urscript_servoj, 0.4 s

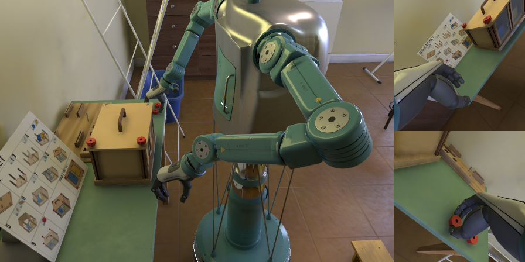R joints 15 75 -67 102 -8 -32 100, 334 -435 759, 0 0 -100, 98 -17 0, 32, tips 15 23 124, 24 70 125, 7 69 126. L joints 31 90 -60 132 42 -34 38, 351 320 933, 0 1 -100, -91 42 1, 34, tips 15 -22 124, 24 -71 125, 6 -71 126. Torso joints 370. Base. Camera 420 961 1597, -17 -80 -57, -98 21 -1
servoj([0.2670, 1.3170, -1.1753, 1.7844, -0.1472, -0.5505, 1.7472]) # right
rq_move(171) # right
set_thumb([0.015, 0.023, 0.124]) # right
set_index([0.024, 0.070, 0.125]) # right
set_middle([0.007, 0.069, 0.126]) # right
servoj([0.5494, 1.5647, -1.0438, 2.3004, 0.7400, -0.5956, 0.6667]) # left
rq_move(166) # left
set_thumb([0.015, -0.022, 0.124]) # left
set_index([0.024, -0.071, 0.125]) # left
set_middle([0.006, -0.071, 0.126]) # left
set_torso([0.370])
set_base([0.000, 0.000, 0.0000])

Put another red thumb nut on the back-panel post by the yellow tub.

servoj([0.2644, 1.3109, -1.1739, 1.7763, -0.1531, -0.5477, 1.7493]) # right
rq_move(225) # right
set_thumb([0.015, 0.023, 0.125]) # right
set_index([0.024, 0.063, 0.125]) # right
set_middle([0.007, 0.065, 0.125]) # right
rq_move(167) # left
set_index([0.024, -0.070, 0.126]) # left
set_base([0.000, 0.000, -0.0001])
